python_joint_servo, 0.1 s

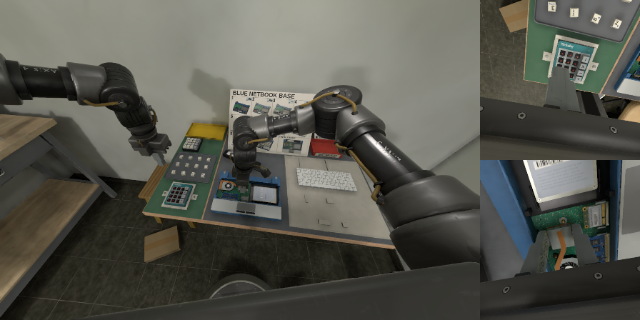R joints 91 7 -111 92 -69 0 100, 500 -65 27, 0 0 -100, -97 25 0, 33. L joints 115 26 -124 98 -64 19 -34, 549 237 166, 0 0 -100, -25 -97 0, 0. Torso joints 766. Base. Camera 129 -9 610, 67 -7 -74, -11 -99 0
right.servo_j([1.588, 0.124, -1.943, 1.611, -1.200, -0.003, 1.737])
right.gripper.move(0.033)
left.servo_j([2.006, 0.455, -2.171, 1.719, -1.122, 0.326, -0.601])
left.gripper.move(0.000)
torso.move(0.766)
base.move(0.000, 0.000, 0.000)

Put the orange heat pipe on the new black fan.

right.servo_j([1.587, 0.123, -1.943, 1.609, -1.200, -0.002, 1.736])
right.gripper.move(0.048)
left.gripper.move(0.001)
